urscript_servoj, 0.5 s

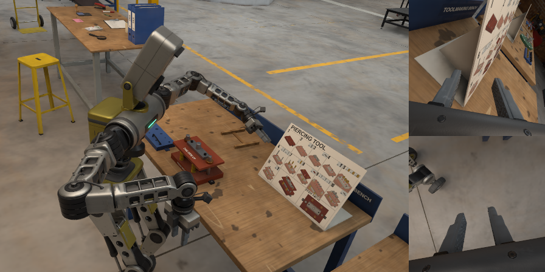R joints 114 77 -106 113 -83 94 -25, 374 -360 192, 0 0 -100, 87 -50 0, 35. L joints 82 84 -100 91 -23 21 -46, 540 410 162, 79 -44 -42, -24 -86 46, 50. Torso joints 416. Base. Camera 596 -1104 1032, -20 83 -51, 95 30 10
servoj([1.9827, 1.3521, -1.8587, 1.9756, -1.4487, 1.6449, -0.4331]) # right
rq_move(173) # right
servoj([1.4295, 1.4643, -1.7430, 1.5840, -0.4067, 0.3749, -0.7991]) # left
rq_move(138) # left
set_torso([0.416])
set_base([0.000, 0.000, 0.0000])

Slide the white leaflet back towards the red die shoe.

servoj([1.2486, 1.1909, -1.5905, 0.9508, 0.0152, 1.0249, -1.2876]) # left
set_base([0.000, 0.000, 0.0003])
